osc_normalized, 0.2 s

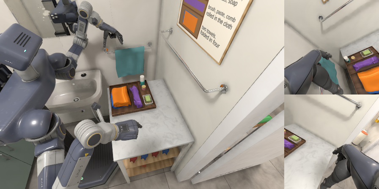R 410 -251 283, 6 27 -96, 99 8 9, 69, tips 15 -12 123, 15 102 125, 7 43 74, -10 40 66, -21 39 60. L 407 332 412, 2 -9 -100, -99 -15 -1, 96, tips 15 12 123, 24 -106 124, 7 -106 126, -10 -41 66, -21 -39 59. Base. Camera 404 -550 850, 15 66 -74, 97 -23 -1

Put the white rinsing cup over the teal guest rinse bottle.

[-0.009, -0.041, 0.007, 0.007, -0.013, 0.000, -0.45, 0.000, 0.000, 0.000, 0.000, 0.000, 0.000, 0.000, 0.000, 0.000, 0.000, 0.000, 0.000, 0.000, 0.000, 0.000, 0.000, 0.000, 0.000, 0.000, 0.000, 0.000, -1.00, 0.000, 0.000, 0.000, 0.000, 0.000, 0.000, 0.000, 0.000, 0.000, 0.000, 0.000, 0.000, 0.000, 0.000, 0.000, 0.000, 0.000, 0.000]
